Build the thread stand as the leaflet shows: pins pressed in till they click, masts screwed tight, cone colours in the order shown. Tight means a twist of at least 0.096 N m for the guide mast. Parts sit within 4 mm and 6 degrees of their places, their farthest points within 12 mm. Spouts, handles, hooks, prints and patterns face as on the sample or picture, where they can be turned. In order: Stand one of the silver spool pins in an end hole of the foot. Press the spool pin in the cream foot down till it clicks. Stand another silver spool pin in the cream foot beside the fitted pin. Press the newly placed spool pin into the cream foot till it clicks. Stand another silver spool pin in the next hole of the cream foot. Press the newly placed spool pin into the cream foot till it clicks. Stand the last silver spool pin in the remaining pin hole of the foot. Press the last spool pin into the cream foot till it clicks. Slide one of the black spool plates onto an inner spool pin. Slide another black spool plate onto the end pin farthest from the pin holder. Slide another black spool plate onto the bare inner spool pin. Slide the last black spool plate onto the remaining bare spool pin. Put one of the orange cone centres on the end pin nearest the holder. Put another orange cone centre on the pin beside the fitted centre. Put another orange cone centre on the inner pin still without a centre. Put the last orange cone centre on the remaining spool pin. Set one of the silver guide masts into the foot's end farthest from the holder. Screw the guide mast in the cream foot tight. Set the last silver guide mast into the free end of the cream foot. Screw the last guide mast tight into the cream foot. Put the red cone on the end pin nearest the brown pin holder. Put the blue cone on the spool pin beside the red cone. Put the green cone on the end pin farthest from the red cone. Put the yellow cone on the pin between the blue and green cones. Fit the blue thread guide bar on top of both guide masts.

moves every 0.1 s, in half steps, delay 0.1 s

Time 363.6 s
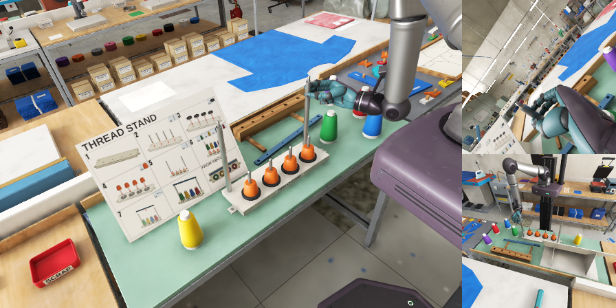C540 R547618452400501498498500600010t515535624i528559626m503559626r490543556l478542551e595534431

hold
hold
hold
Rt503523491i493484493m502486493
R502496500t501508498i497495498m501495498
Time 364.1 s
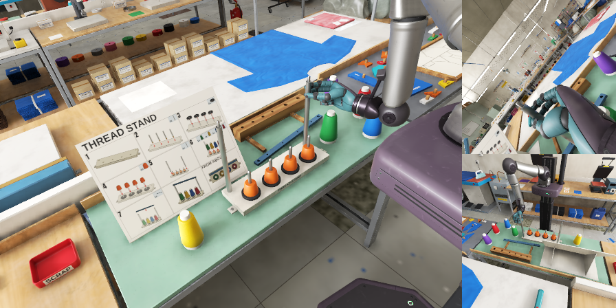C540 R547618452400501507507501600009t515535624i528559626m503559626r490543556l478542551e595534431

R502494500t500499500i501501500m499501500
R502492500t500497500i502503500m499503500
R502478498t500496500i502505500m499505500
R502460498t501484500i500518499m500516500r500499502l501498504
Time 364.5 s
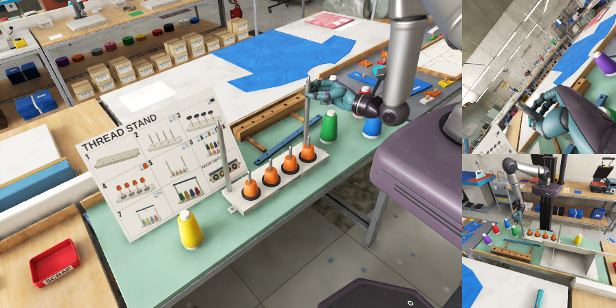C540 R547617452400501507507500600014t514532624i528560626m503561626r490543556l478542551e595533431

R500430498t501475499i499521499m501521499r500498506l500499503
R502406498t501482500i497517499m502516499r500499504l501498506e494404460
R514396507500500492500t500492500i496508500l500499503
R529408518501498480500i497502500m502502500r500500502l500500503
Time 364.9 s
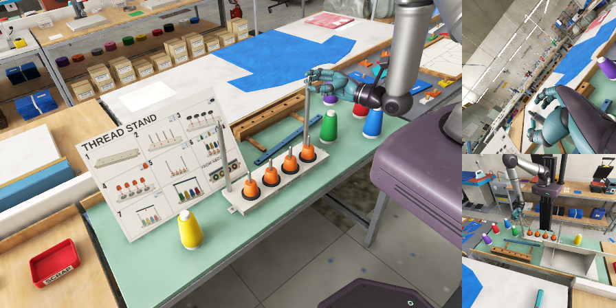C540 R547607452400501507507500600055t515511624i527581625m504581625r490541561l478540554e595523428

R544446531502496468500l500500502
R556484537500496460500r500500502
R562514544500496456500r500500502l501500502
R562522546501496454500r500500502
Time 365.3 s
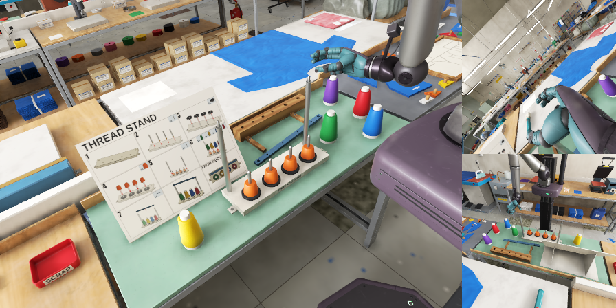C540 R554596456402516506506499600058t515510624i524583625m506583625r490541563l478539558e595505417

R562524546501496452500r500500502
R562524544501496452500l500499501
R562524544501496452500r500499501
R562526544501496454500r500499501
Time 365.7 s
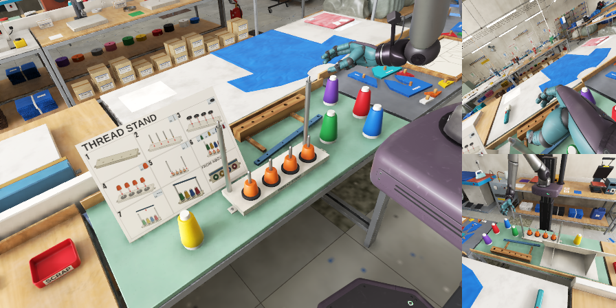C540 R565602464410543503503498600058t515510624i524583625m506583625r490541565l479539559e593501413

R560524543501496454500
R560524543501498454500
R558524543503498452500e470502498
R558526543503496452500
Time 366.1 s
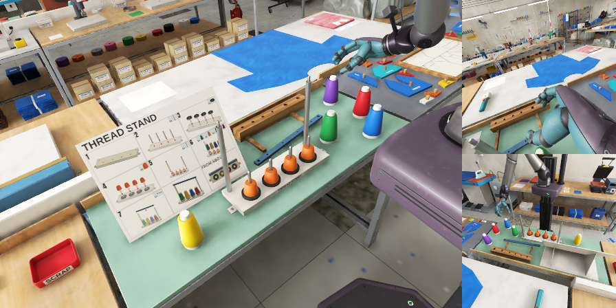C540 R576607472425566501499497600058t515510624i524583625m506583625r490540566l478539560e591499412

R558528543501496452500
R558528543501496454500
R558526543501498454500
R558526543501496452500
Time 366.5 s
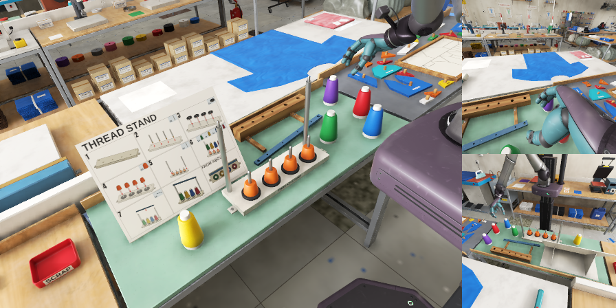C540 R587613480447585500496497600058t515510624i524583625m506583625r490540566l478539560e586501413

R558528543501496452500
R556528545503496452500
R556530543503496454500
R554534541503496454500
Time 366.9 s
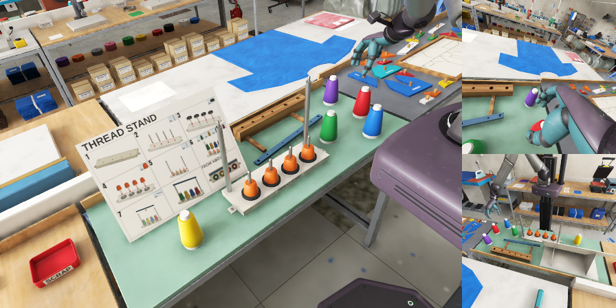C540 R598619488473596499493499600058t515510624i524583625m506583625r490540566l478539560e581505415

R548554535500498460500
R537574526500498470500
R521574515501500482500
R512558507
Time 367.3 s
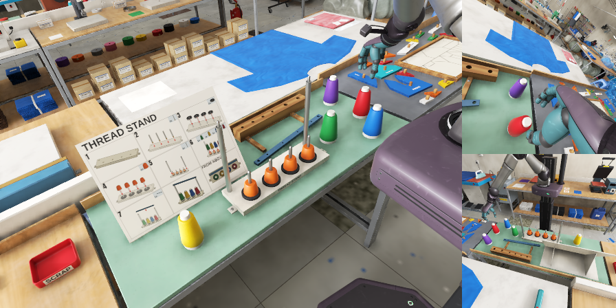C540 R607628495497600499491500600058t515510624i524583625m506583625r490540566l478539560e577513420

R502532500
hold
hold
hold
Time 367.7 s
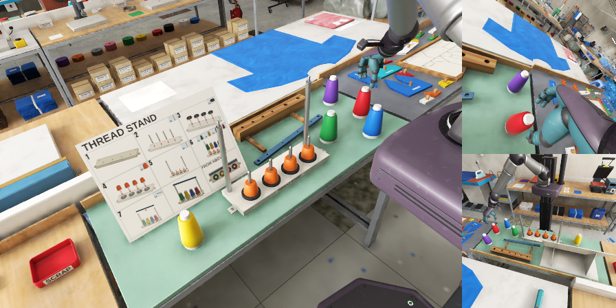C540 R609636496500600500491500600058t515510624i524583625m506583625r490540566l478539560e577519423

hold
hold
R500514498500498500500e494516508
R500532496
R498552496
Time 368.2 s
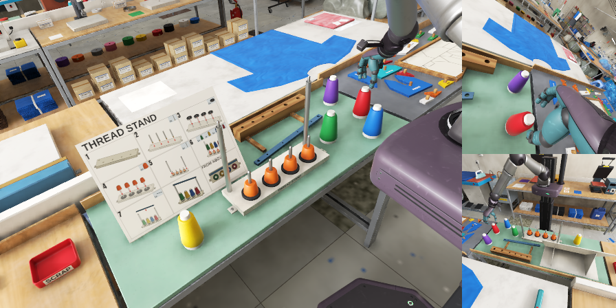C540 R608637496500600500490500600058t515510624i524583625m506583625r490540566l478539560e577519423

R498562498
R500558496
R500544498
R502524498
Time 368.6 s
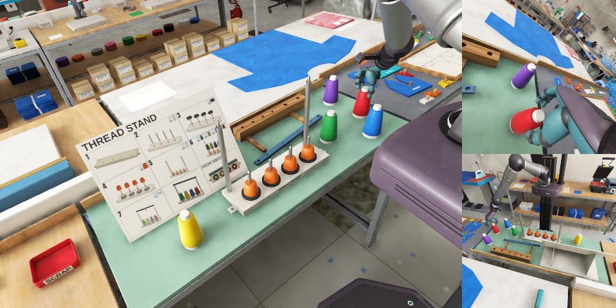C540 R608647496500600500490500599058t515510624i524583625m506583625r490540566l478539560e576527427

hold
hold
hold
Rt500505500i500495500m500495500
hold
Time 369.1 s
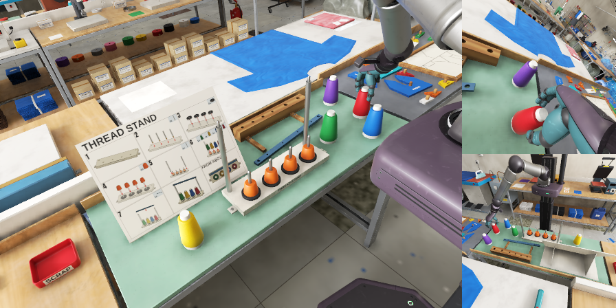C540 R608649496500600500490500600058t515510624i524583625m506583625r490540566l478539560e577529428

Rt500505500i500495500m500495500
Rt500504500i500495500m500495500
Rt500504500i500495500m500495500
Rt500504500i500495500m500495500
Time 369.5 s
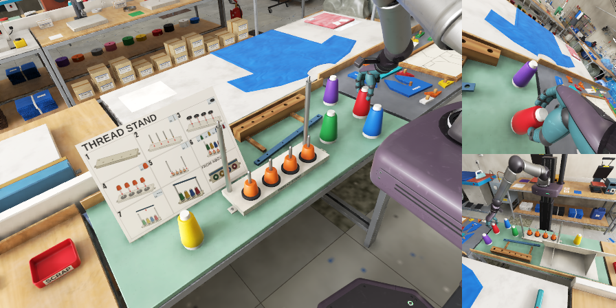C540 R608649496500600500490500599045t515516624i524576625m506576625r490540566l478539560e577529428

Rt500504500i500495500m500495500
Rt500499500i500498500m500498500
Rt500504499m500498499l501500499
Rt501509499i499497499m500497499r500500498l501501498
Rt501513498i499495499m500496498r500500497l501500497
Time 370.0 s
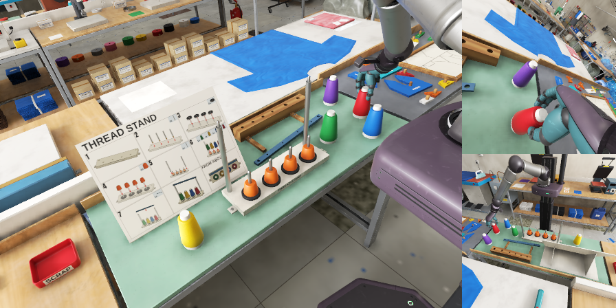C540 R608649496500600500490500599041t515517624i524573626m506572626r490540566l479539560e577529428

Rm500495499l501500497
Rt500512498i499493499m500493498r500500497l501500497
Rr500500497
Rl500500498
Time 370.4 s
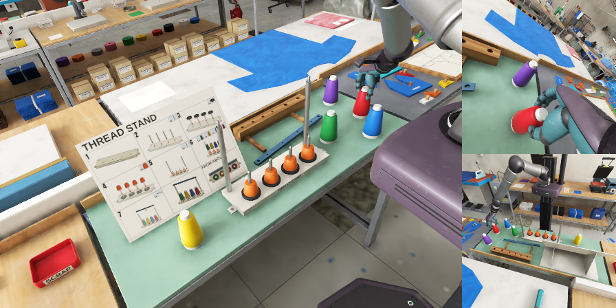C540 R608649496500600500490500599038t515519624i524573625m506572625r490540563l479539556e577529428

Rr500500497l500500498
hold
Rt501512498r500501497l500501498
R498498498
hold
Rr500501499l500501499
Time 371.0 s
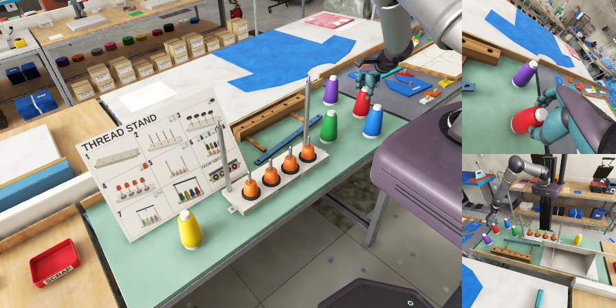C540 R608649496500600500490500599038t515519624i524572625m506572625r490541558l479540552e577529428

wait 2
R500484498r499501499l500501499
R500464496
R498430492500502500500e495446476
R495404484500504500500e490424461
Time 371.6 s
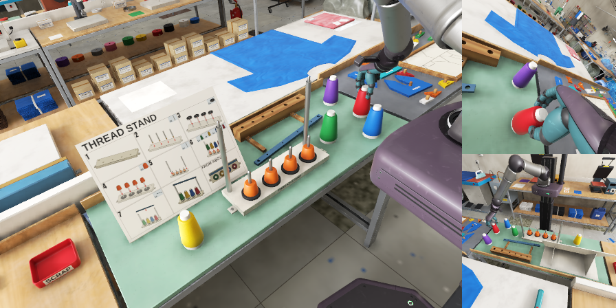C540 R608647496500600500490500599038t515519624i524572626m506572625r490542556l478542551e576528427

R486388467500508500500e481406447
R477388449500512500500
R466402426500518500500
R459420408500524500500
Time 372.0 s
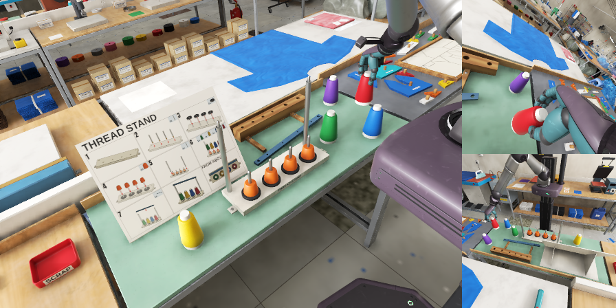C540 R606630491500600500494500600038t515519624i524572626m506572625r490542556l478542551e574512419

R450442391498528500500
R446460385498530500500
R438472384498532500500
R430476388500532500500
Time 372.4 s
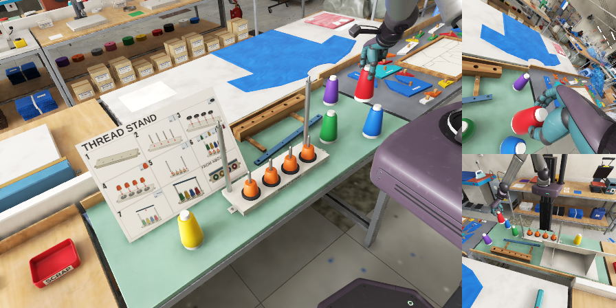C540 R598618474500600500510500600038t515519624i524572626m506572625r490542556l478542551e566497403

R420478393500532500500
R411478401500534500500
R403476412498534500500
R396476424498534500500
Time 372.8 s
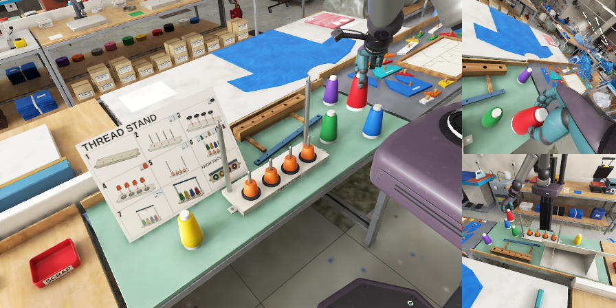C540 R585614456500600501529499596038t515519624i524572626m506572625r490542556l478542551e551492383

R389476436498532500500e476482396
R383478443498532500500e485488411
R381478449500530500500e490492425
R383484451500530500500e485500441
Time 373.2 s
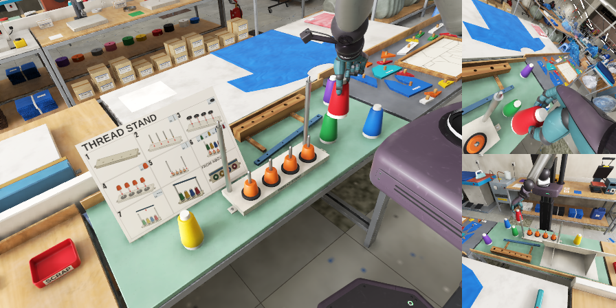C540 R566610444500600500548500588038t515519624i524572626m506572625r490542556l478542551e545489364

R402512458500526500500
R426542468500520500500
R461558482
R484550491498504502500
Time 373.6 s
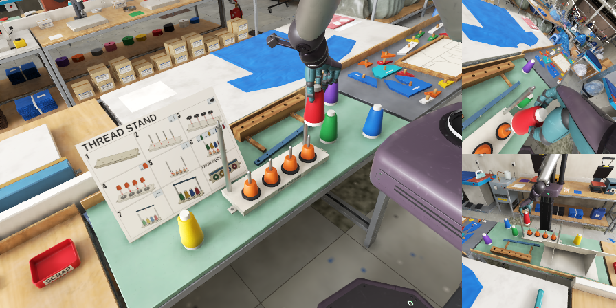C540 R547611436501600500561499579038t515519624i524572626m506572625r490542556l478542551e540492356

R500530498
hold
hold
R502498498
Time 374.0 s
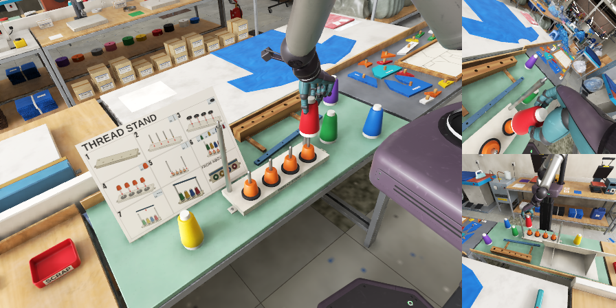C540 R545618435500600499563500578038t515519624i524572626m506572625r490542556l478542551e535497358

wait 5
R504498500
R506498500
hold
hold
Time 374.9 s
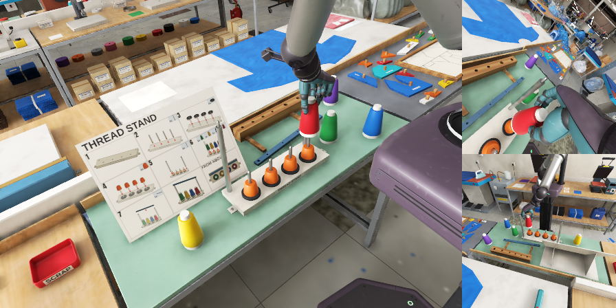C540 R545618435500600499563501578038t515519624i524572626m506572625r490542556l478542551e535497358

hold
R504508500
R504518500
R504528500
R504532500
